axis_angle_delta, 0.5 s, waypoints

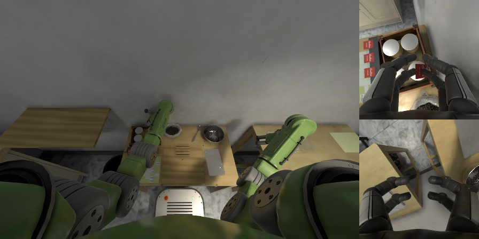R 368 -494 188, 0 0 -100, 43 90 0, 34, tips 18 -25 131, 18 25 131, -18 25 130, -18 -25 130. L 584 220 114, 5 57 -82, 97 -21 -9, 9, tips 18 13 146, 18 -13 147, -18 -12 146, -18 13 147. Base. Head 0 55. Camera 106 -2 858, 57 0 -82, 0 -100 0

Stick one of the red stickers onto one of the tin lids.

right position: 0.0 0.0 0.0; gripper: 3.4; index: 0.0 0.0 0.0; middle: 0.0 0.0 0.0; ring: 0.0 0.0 0.0
left position: 0.0 0.0 -1.0; gripper: 1.0; thumb: 0.0 0.0 0.0; index: 0.0 -0.1 0.0; middle: 0.0 0.0 0.0; ring: 0.0 0.0 0.1
base: 0.0 0.0 0.0
